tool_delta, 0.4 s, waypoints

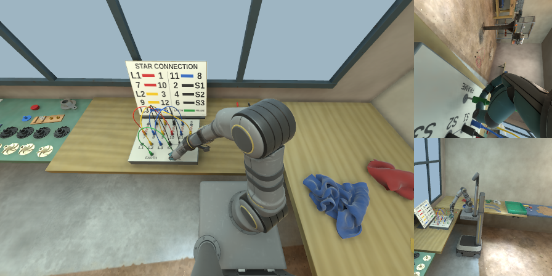R -164 596 300, -55 72 43, -62 0 -79, 2, tips 14 26 91, 16 44 93, 5 38 53. Base. Head 0 57. Camera 664, 0 84 54, 100 0 0

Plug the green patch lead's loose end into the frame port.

R504498504496500503498t502515493i503486490m500500500 B500500500 E499500
